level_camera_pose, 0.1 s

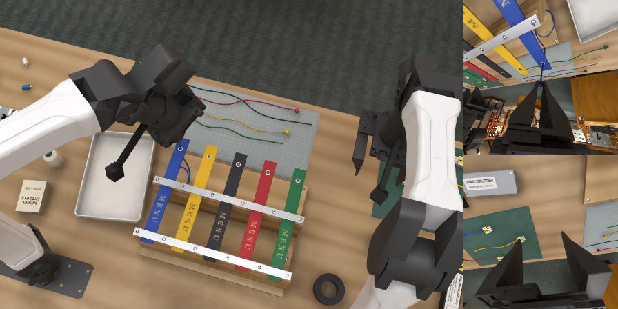R 288 801 307, 2 100 0, -96 2 27, 75. L -100 747 363, 37 88 29, -62 0 79, 10. Camera 917, 1 92 40, 100 -1 0
R572700327502600500404502527075 L475687341537588529438500579010

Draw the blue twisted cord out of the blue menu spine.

L475677341545582536438500579000
